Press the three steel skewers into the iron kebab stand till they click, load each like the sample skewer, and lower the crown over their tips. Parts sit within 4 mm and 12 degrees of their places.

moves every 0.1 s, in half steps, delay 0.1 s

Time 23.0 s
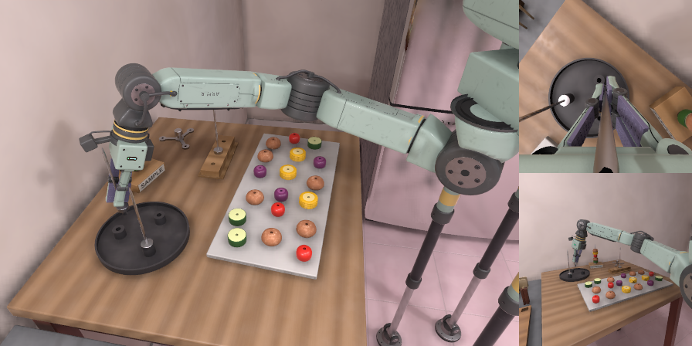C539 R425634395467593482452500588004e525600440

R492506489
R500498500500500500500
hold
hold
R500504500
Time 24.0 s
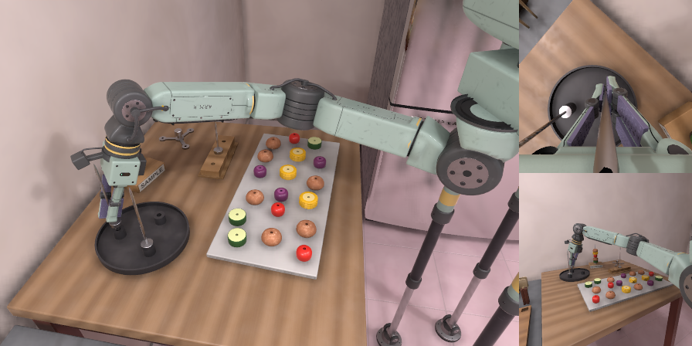C539 R423638393467593481450500587004e524602439

hold
hold
hold
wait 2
R500510500
R500518500
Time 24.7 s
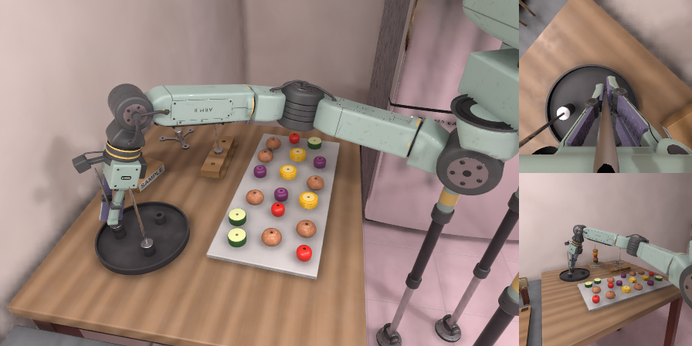C539 R423639393467593481450500587004e524603440

R500526500
R500526500
R499536502
R499540502
R497530501
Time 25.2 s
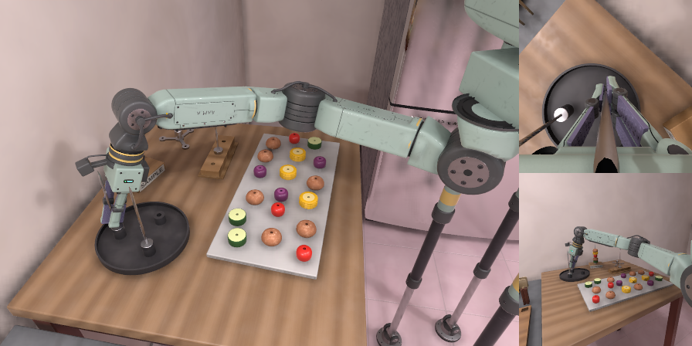C539 R423641393466592480450500587004e524604441

R498516499
R498508499
R500500500
hold
hold
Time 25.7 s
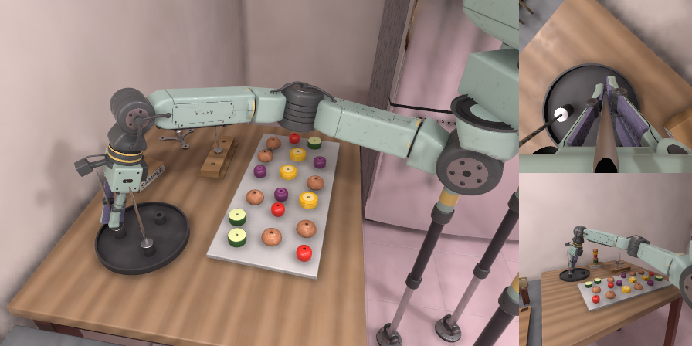C539 R423641393467592481450500587004e524604440

R500498500
R500496500
hold
hold
hold
R500498500500500500518
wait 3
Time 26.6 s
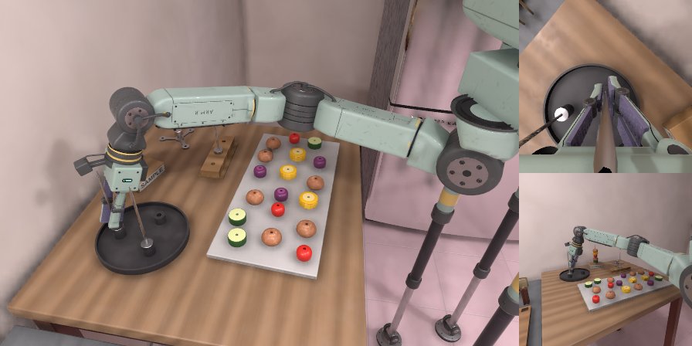C539 R423641393467593481450500587016e524603440

hold
hold
R500496500
R500468500
R500436500
R500404500
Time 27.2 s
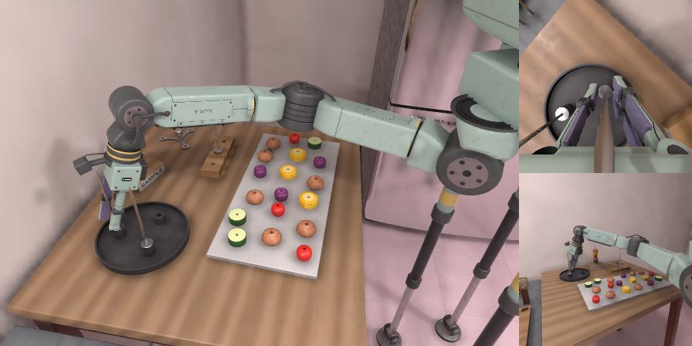C539 R423637393467593481450500587024e524600439

R500390500500500500503
R500382500
R503384504500502500500
R511408517500508500500
R523432537502514501500
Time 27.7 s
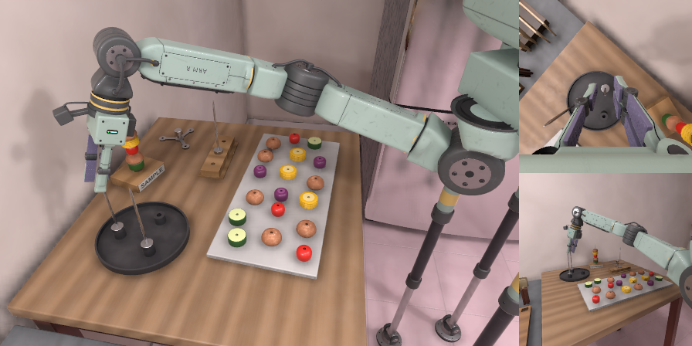C539 R423612393467593481450501587027e523587431

R543462568500522500500e531488564
R558482587500530500500
R565496598501534498500
R567496599501534498500
R567496599498534499500
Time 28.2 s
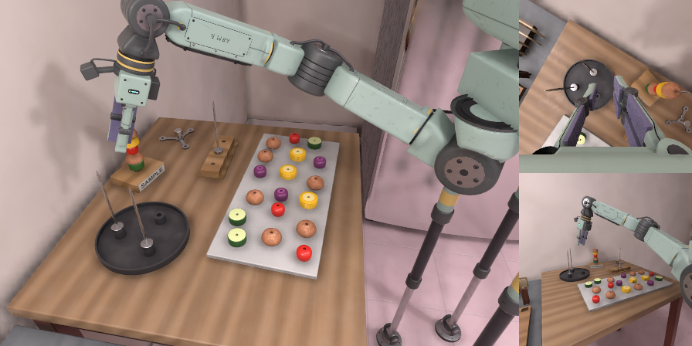C539 R435601410464593489470500595027e533583447

R568496602498536499500
R568498602499536497500
R565496598501534498500
R566496601501534498500
R565494598501534498500
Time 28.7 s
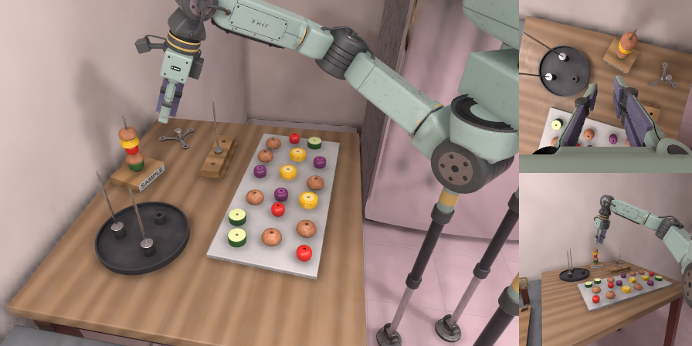C539 R454600438462592501503500600027e555582469

R567496599499534497500e565506544
R565498596500534500500e565506539
R557506585500530500500
R545514565501522498500
R525512538499512497500
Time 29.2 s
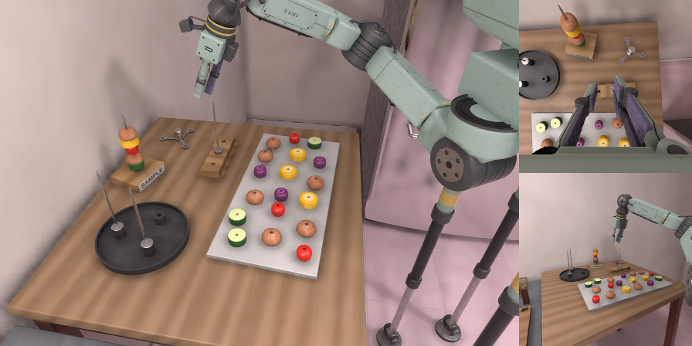C539 R470600462464592512531500595027e571583478

R509506514
hold
hold
R498534499
R498570499
